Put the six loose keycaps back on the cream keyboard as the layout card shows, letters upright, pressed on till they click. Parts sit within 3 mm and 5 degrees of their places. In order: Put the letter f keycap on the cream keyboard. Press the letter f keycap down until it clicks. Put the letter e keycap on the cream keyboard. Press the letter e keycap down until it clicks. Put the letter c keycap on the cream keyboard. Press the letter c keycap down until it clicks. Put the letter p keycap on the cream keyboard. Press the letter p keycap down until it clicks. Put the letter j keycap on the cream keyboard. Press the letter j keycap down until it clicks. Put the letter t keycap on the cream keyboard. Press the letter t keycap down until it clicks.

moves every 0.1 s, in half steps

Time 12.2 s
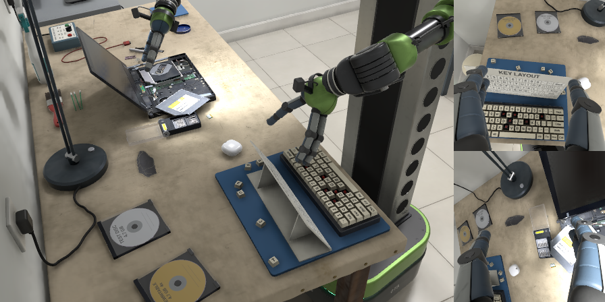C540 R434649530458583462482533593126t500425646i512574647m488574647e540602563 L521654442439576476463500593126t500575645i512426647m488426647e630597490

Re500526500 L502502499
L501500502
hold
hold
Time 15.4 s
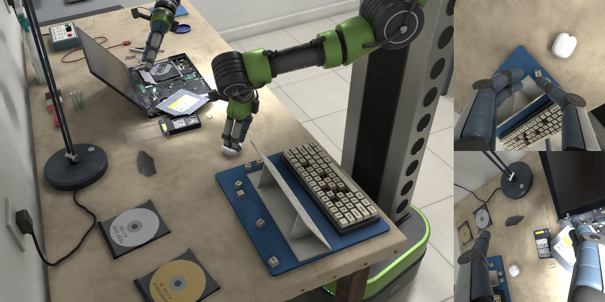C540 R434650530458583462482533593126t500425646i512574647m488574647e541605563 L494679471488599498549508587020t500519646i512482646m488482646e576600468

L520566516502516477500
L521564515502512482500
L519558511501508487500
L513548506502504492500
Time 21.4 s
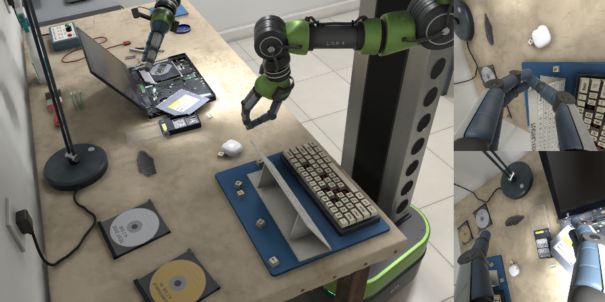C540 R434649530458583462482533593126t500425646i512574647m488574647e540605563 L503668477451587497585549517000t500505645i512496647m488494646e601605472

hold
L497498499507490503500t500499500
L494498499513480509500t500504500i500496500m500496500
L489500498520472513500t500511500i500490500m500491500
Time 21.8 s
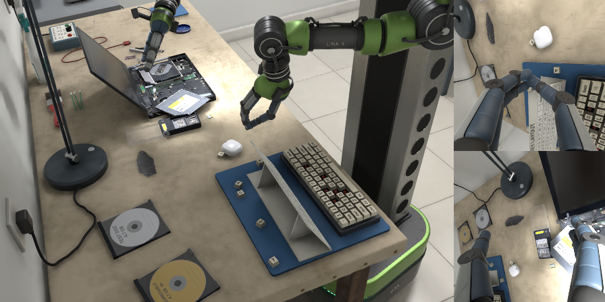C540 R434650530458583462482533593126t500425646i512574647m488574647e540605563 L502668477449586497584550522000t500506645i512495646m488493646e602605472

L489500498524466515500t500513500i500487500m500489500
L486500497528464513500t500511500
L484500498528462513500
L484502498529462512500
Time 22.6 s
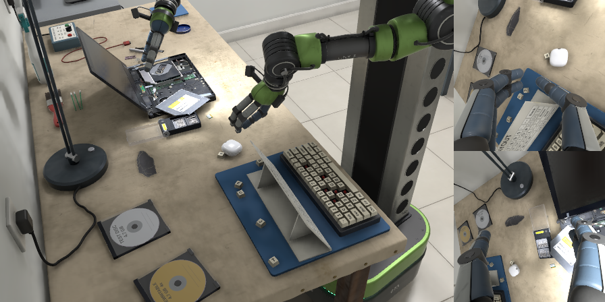C540 R434650530458583462482533593126t500425646i512574647m488574647e540605563 L497669477439579499560547565020t500519645i512482647m488482646e606605472

L483506499532464508500
L482508502530462507500
L482510502531462504500
L483510504531462499500
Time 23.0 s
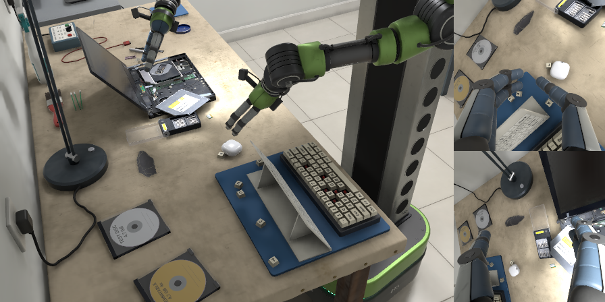C540 R434650530458583462482533593126t500425646i512574647m488574647e540605563 L493670477436577500540534585020t500519645i512482647m488482646e606605472

L483510504528462496500
L484512508525462491500
L483514511525460486500
L482514512522460483500
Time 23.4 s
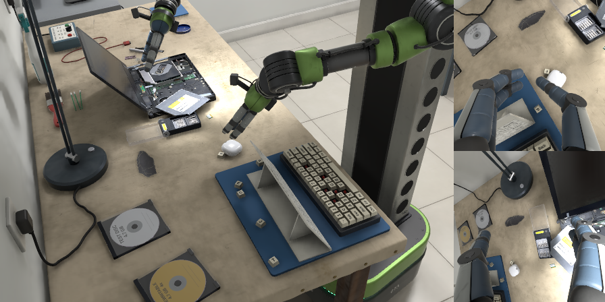C540 R434650530458583462482533593126t500425646i512574647m488574647e540605563 L490672478440580498521518596020t500519645i512482647m488482646e604605472

L482516512520460483500
L483516514517460479500
L485518514515460479500
L484518515512460478500
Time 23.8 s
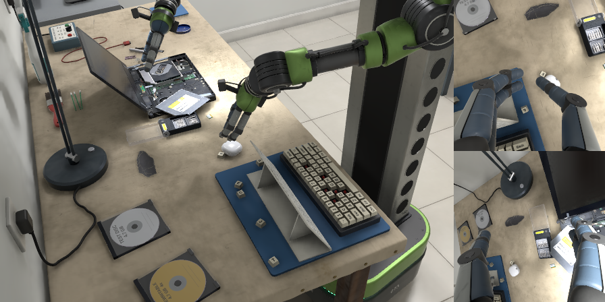C540 R434650530458583462482533593126t500425646i512574647m488574647e540605563 L487675480449586495502508600020t500519645i512482647m488482646e598605472

L485522514512458478500
L484524515510458479500
L484526515508458478500
L482526516506458480500
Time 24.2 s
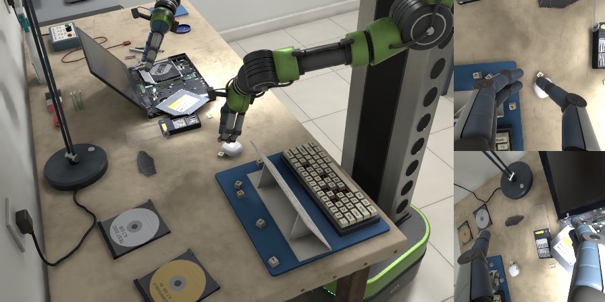C540 R434650530458583462482533593126t500425646i512574647m488574647e540605563 L484680482464593489476502597020t500519645i512482647m488482646e592604472

L484528515504456481500
L484530515502456482500
L483532514502456482500
L484538513501456483500
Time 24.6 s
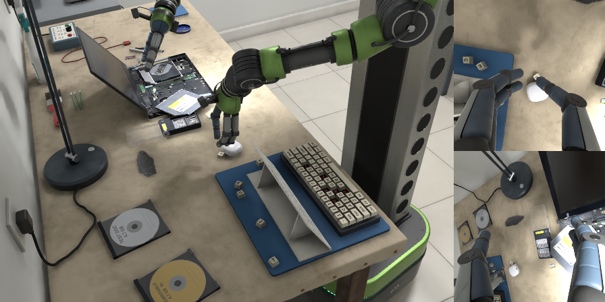C540 R434650530458583462482533593126t500425646i512574647m488574647e541605563 L482685484476596484456504590020t500519645i512482647m488482646e584603474

L486544511499458484500
L490548511498466489500
L494546509498476494500
L499532506
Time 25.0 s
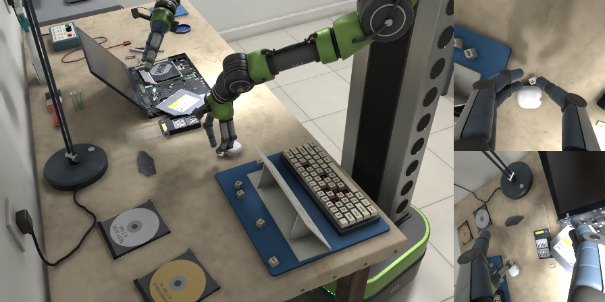C540 R434650530458583462482533593126t500425646i512574647m488574647e541605563 L479693486490597480436509577020t500519645i512482647m488482646e574600476

L501516502
L502504499500498500500
hold
L502498499
hold
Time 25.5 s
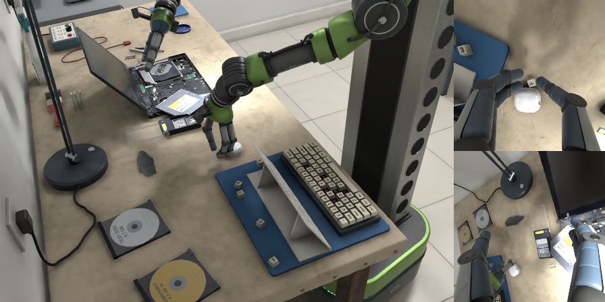C540 R434650530458583462482533593126t500425646i512574647m488574647e541605563 L479695487491597479434510575020t500519645i512482647m488482646e572599476

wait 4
L501502502500498500500
L502508503
L500514504502496499500
L502520503
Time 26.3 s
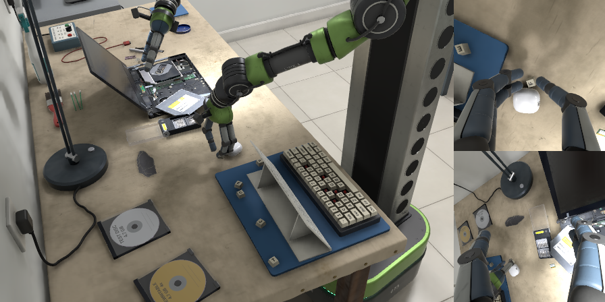C540 R434650530458583462482533593126t500425646i512574647m488574647e541605563 L479696487491597479434510574020t500519645i512482647m488482646e571598477

L505522504
L505520504500500500500
L505512504
hold
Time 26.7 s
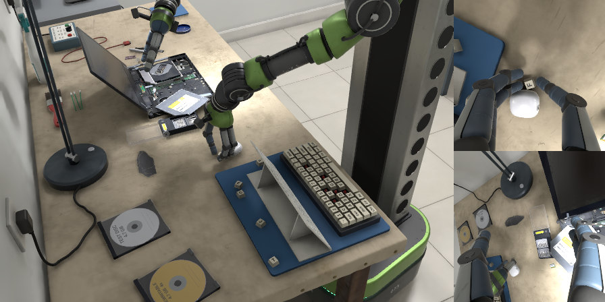C540 R434650530458583462482533593126t500425646i512574647m488574647e541605563 L479700488492598480433510574020t500519645i512482647m488482646e568597477

hold
Lt500497500i500504500m500503500
Lt500496500i500505500m500504500
Lt500496500
Lt500496500i500505500m500504500
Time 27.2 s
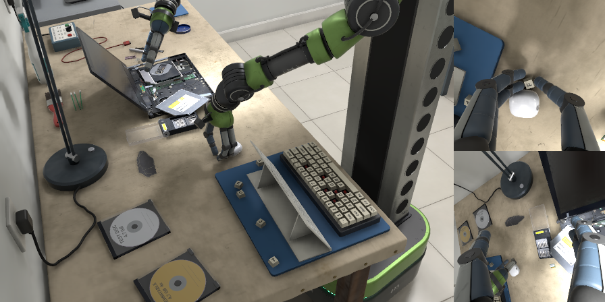C540 R434650530458583462482533593126t500425646i512574647m488574647e541605562 L479700488492598480433510574013t500516645i512486647m488485646e568597477

Lt500496500i500505500m500504500
Lt500496500i500505500m500504500
Lt500501500i500505500m500499500
Li500505500m500499500
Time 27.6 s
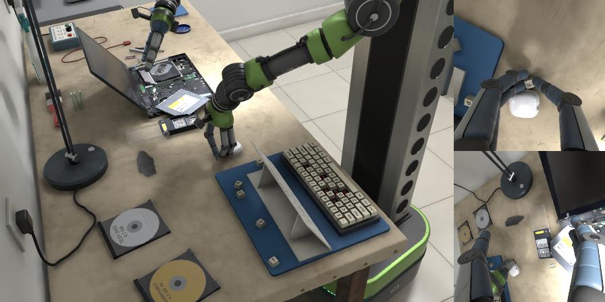C540 R434650530458583462482533593126t500425646i512574647m488574647e541605563 L479700488492598480433510574007t500513645i512491647m488487647e568597477

Lt500499500i500501500m500502500
Lt500497499i500500499m500503499
L502498499
L501492497
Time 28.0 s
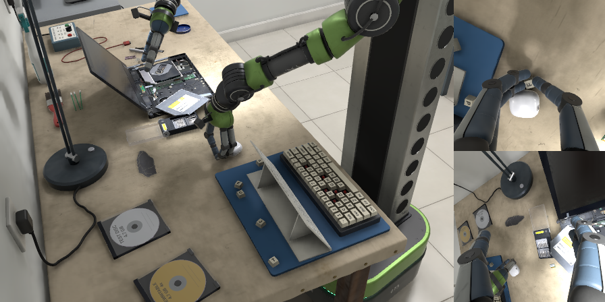C540 R434650530458583462482533593126t500425646i512574647m488574647e541605563 L479700488492598480433510574006t500513645i512493646m488487647e568597477

L498484494
L500474496t500498500
L502468496m500503499
L502474499
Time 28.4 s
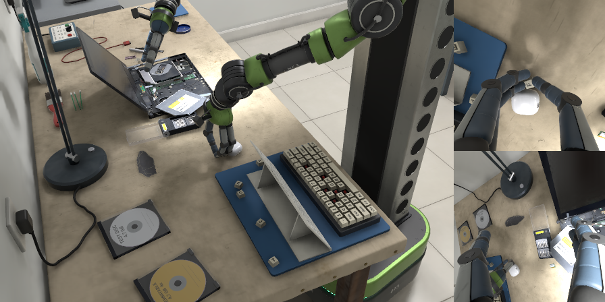C540 R434650530458583462482533593126t500425646i512574647m488574647e541605563 L479697487492598480433510574006t500513645i512493646m488487647e570598477

L502484499
L502494499
hold
hold
hold
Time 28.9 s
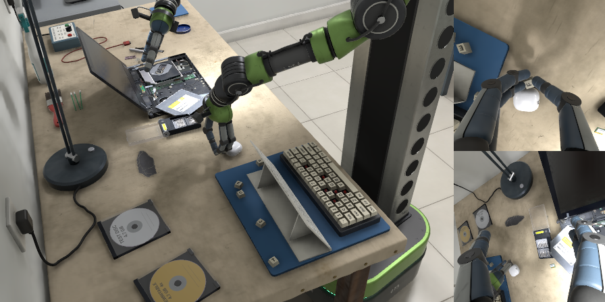C540 R434650530458583462482533593126t500425646i512574647m488574647e541605563 L479695487492598480433510574006t500513645i512493646m488487647e571599476

L508476497499506503500
L513452494499512506500
L526430488499522510500
L539422482497532514500
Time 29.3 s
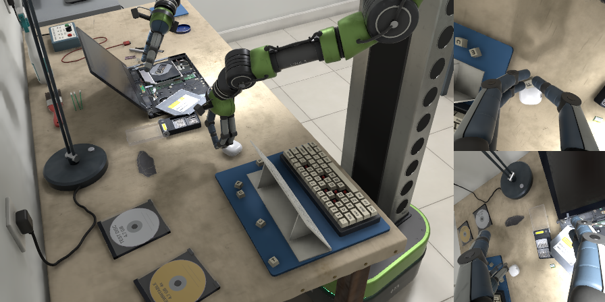C540 R434650530458583462482533593126t500425646i512574647m488574647e541605562 L481688486487597480439508579006t500513645i512493646m488487647e578601475

L548422479496540517500
L551424479493544519500
L550430477493546519500
L548434479491546520500
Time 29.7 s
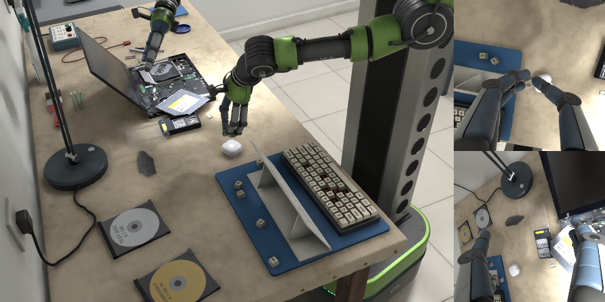C540 R434650530458583462482533593126t500425646i512574647m488574647e540605563 L488675482472594482459505591006t500513645i512493646m488487647e594605473

L548440479490544521500
L550446477487544520500
L550454475487542520500
L551462472484542520500
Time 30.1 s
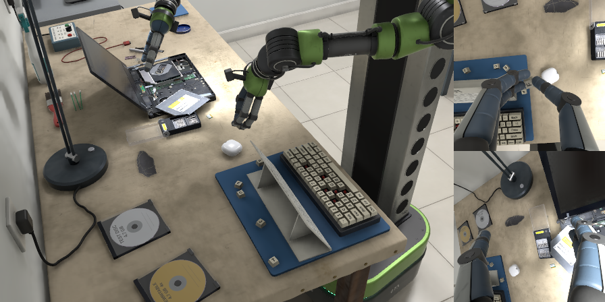C540 R434650530458583462482533593126t500425646i512574647m488574647e540605563 L496667479457589485482508598006t500513645i512493646m488487647e608605472

L551472469483542521500
L551482469481540522500
L552490466480540520500
L552498466478538521500
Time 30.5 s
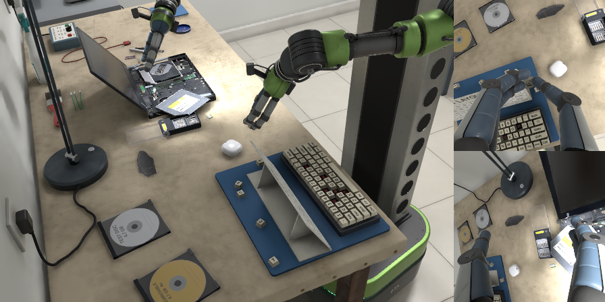C540 R434650530458583462482533593126t500425646i512574647m488574647e540605563 L504663473443581487504518598006t500513645i512493646m488487647e619604474

L552504466477538520500
L554512465474538519500
L554516465472538516500
L557520466471536514500
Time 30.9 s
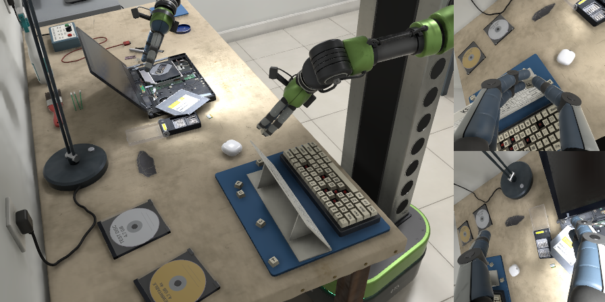C540 R434650530458583462482533593126t500425646i512574647m488574647e540605563 L512665468432573490522534592006t500513645i512493646m488487647e628603477

L555524467469536511500
L558526468468536506500
L556528469467536500500
L556528469468536495500
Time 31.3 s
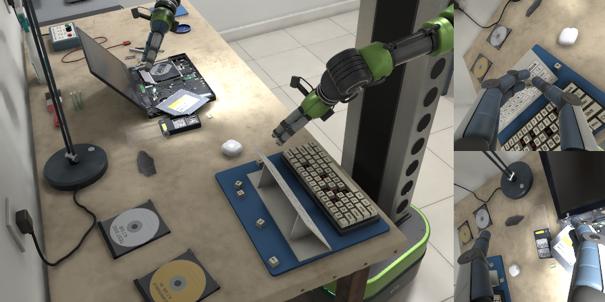C540 R434649530458583462482533593126t500425646i512574647m488574647e540605563 L521669462428569491538550578006t500513645i512493646m488487647e633601482

L557528470468536487500
L554526470472536482500
L551526469474536479500
L550526467477536475500
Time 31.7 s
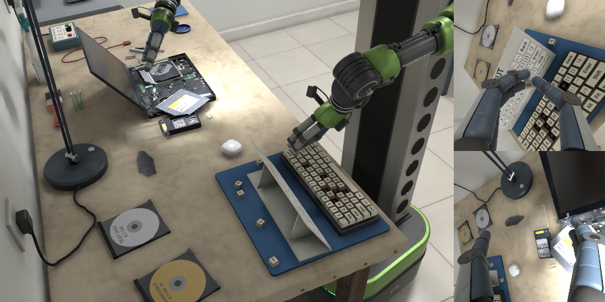C540 R434649530458583462482533593126t500425646i512574647m488574647e540605563 L530674457433574495558556559006t500513645i512493646m488487647e633600484

L550528467478536474500
L550530467482536471500
L549530466486536471500
L547528465489536469500
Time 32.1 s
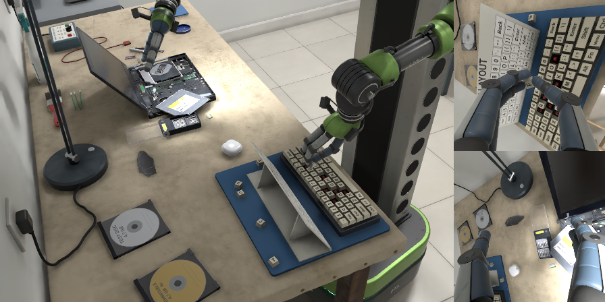C540 R434650530458583462482533593126t500425646i512574647m488574647e540605563 L537679453443582499575552541006t500513645i512493646m488487647e630601485

L544522465494536468500
L541516464495536467500
L538508466499536465500
L536504467501534464500
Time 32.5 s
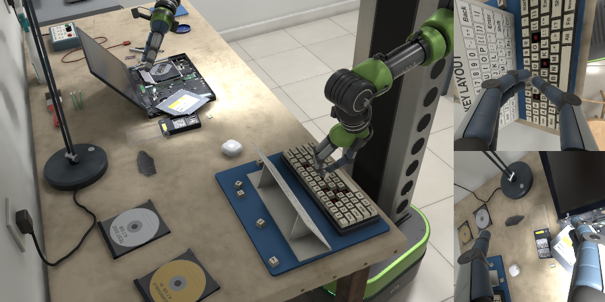C540 R434650530458583462482533593126t500425646i512574647m488574647e540605563 L545682446462592508591536520006t500513645i512493646m488487647e623603482

L533502469505532463500
L529504472506530465500
L524512478508524471500
L516522485506518480500
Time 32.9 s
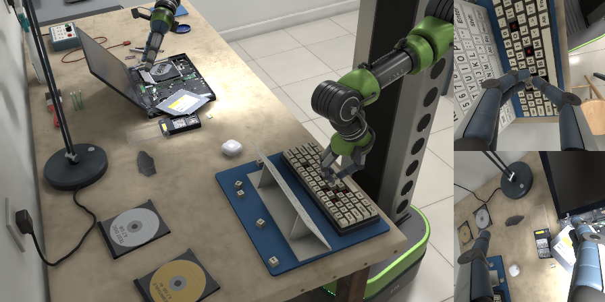C540 R434650530458583462482533593126t500425646i512574647m488574647e540605563 L550683442480597516598519507006t500513645i512493646m488487647e614605478

L512520492504510488500
L505512497
hold
hold
hold
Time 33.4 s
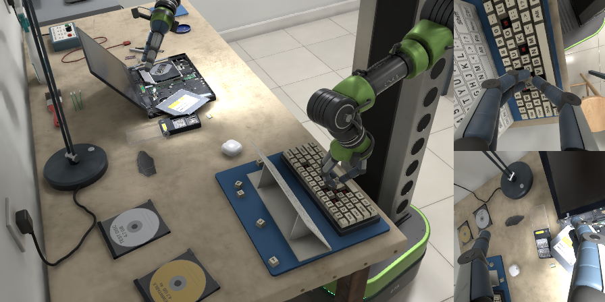C540 R434649530458583462482533593126t500425646i512574647m488574647e540605563 L551686441486597518599514503006t500513645i512493646m488487647e611605476

hold
hold
L501500502
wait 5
L499512503502502496500
L499522506503502491500
